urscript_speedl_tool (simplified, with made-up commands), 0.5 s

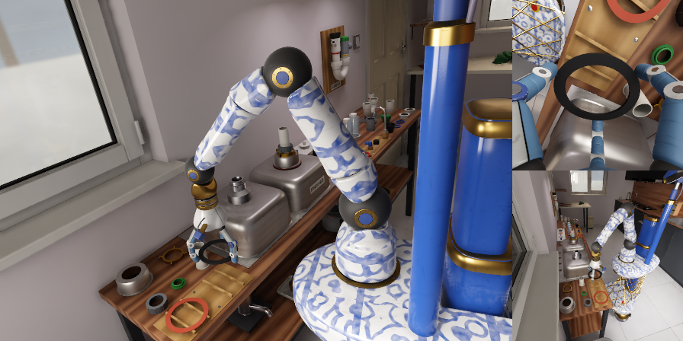R -191 583 763, -1 100 0, -77 -1 64, 107, tips 0 -63 147, 52 30 147, -53 30 147. Base. Camera 688, -6 42 91, 99 14 0

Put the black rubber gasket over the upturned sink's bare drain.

speedl(in_tool([-0.141, 0.076, -0.165, 0.00, 0.00, 0.07]), a=5)
rq_move(66)
set_thumb([0.000, 0.000, 0.000])
set_index([0.002, 0.000, -0.001])
set_middle([0.000, 0.000, 0.000])
set_base([0.000, 0.000, 0.000])
